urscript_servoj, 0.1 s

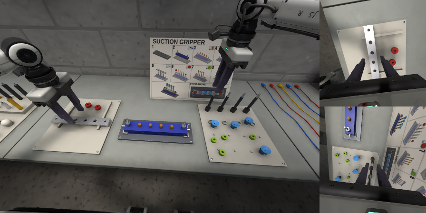R joints 110 32 -105 74 -73 91 -49, 550 -211 144, 0 0 -100, 100 -1 0, 30. L joints 84 70 -80 104 89 -95 -57, 436 377 58, 0 0 -100, 100 0 0, 60. Torso joints 334. Base. Head 3 47. Camera 149 5 444, 68 4 -74, 6 -100 0
servoj([1.9221, 0.5592, -1.8268, 1.2924, -1.2693, 1.5933, -0.8616]) # right
rq_move(194) # right
servoj([1.4659, 1.2175, -1.3905, 1.8066, 1.5528, -1.6567, -0.9879]) # left
rq_move(136) # left
set_torso([0.334])
set_base([0.000, 0.000, 0.0000])
set_head([0.0587, 0.8264])

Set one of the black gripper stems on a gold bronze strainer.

servoj([1.8946, 0.5696, -1.8348, 1.3170, -1.2875, 1.5602, -0.8503]) # right
